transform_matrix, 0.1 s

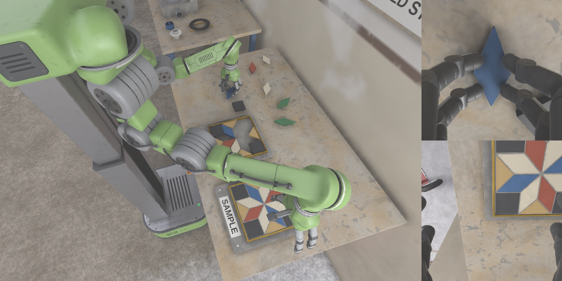R 401 -517 191, 0 0 -100, 0 100 0, 126, tips 18 -74 147, 18 74 147, -18 74 147, -18 -74 147. L 469 194 25, 0 0 -100, 75 -66 0, 17, tips 18 17 145, 18 -16 145, -18 -16 145, -18 17 146. Base. Camera 176 -620 867, 11 54 -83, 96 -29 -6
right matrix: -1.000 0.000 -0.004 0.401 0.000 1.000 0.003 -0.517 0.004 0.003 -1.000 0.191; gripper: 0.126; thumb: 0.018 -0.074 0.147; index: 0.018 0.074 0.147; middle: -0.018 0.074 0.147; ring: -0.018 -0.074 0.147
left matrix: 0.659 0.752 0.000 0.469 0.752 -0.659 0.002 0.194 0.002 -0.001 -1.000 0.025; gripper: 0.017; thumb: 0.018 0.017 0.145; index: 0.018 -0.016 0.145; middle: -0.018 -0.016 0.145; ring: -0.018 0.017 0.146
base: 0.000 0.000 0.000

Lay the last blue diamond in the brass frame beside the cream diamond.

right matrix: -1.000 0.000 -0.005 0.401 0.000 1.000 0.003 -0.517 0.005 0.003 -1.000 0.191
left matrix: 0.660 0.752 -0.001 0.469 0.752 -0.660 0.002 0.194 0.001 -0.002 -1.000 0.024; gripper: 0.000; thumb: 0.018 0.009 0.144; index: 0.018 -0.005 0.142; middle: -0.018 -0.005 0.142; ring: -0.018 0.005 0.143
